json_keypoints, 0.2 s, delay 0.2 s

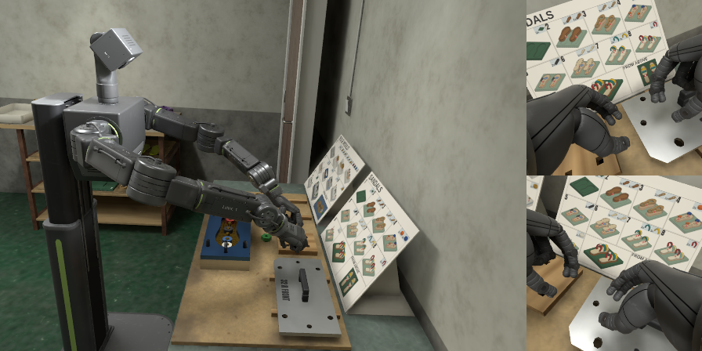R 649 -255 111, 0 43 -90, 100 0 0, 25, tips 13 20 104, 19 58 105, 5 58 105, -8 34 56, -17 33 50. L 649 -174 113, 0 -42 -91, -100 0 0, 25, tips 13 -21 105, 20 -59 106, 5 -58 106, -8 -34 55, -18 -33 50. Base. Camera 512 -1250 714, 4 93 -36, 100 -2 6
{"right": {"points": [649.8, -306.6, 219.9, 626.9, -255.3, 111.5, 672.0, -255.1, 111.4], "thumb": [12.6, 20.5, 104.2], "index": [19.5, 58.1, 105.2], "middle": [4.8, 58.2, 105.4], "ring": [-8.2, 33.7, 56.0], "little": [-17.5, 33.2, 50.3]}, "left": {"points": [649.3, -124.0, 221.4, 626.9, -174.4, 112.5, 671.8, -174.3, 112.5], "thumb": [12.6, -20.8, 104.7], "index": [19.6, -58.6, 105.8], "middle": [5.2, -58.2, 105.5], "ring": [-8.0, -34.0, 54.9], "little": [-18.3, -33.2, 49.8]}, "base": [0.0, 0.0, 0.000]}

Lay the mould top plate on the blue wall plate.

{"right": {"points": [649.5, -304.8, 220.5, 626.7, -253.7, 112.0, 671.8, -253.6, 111.9], "thumb": [12.7, 19.8, 104.2], "index": [19.5, 57.3, 105.2], "middle": [4.9, 58.8, 105.5], "ring": [-8.3, 33.7, 56.1], "little": [-17.2, 33.2, 50.3]}, "left": {"points": [648.8, -122.2, 221.7, 626.6, -172.8, 112.9, 671.3, -172.8, 112.9], "thumb": [12.6, -20.7, 104.7], "index": [19.6, -58.5, 105.8], "middle": [5.2, -57.7, 105.6], "ring": [-8.0, -34.0, 55.0], "little": [-18.2, -33.2, 49.9]}, "base": [10.1, -47.7, 0.000]}
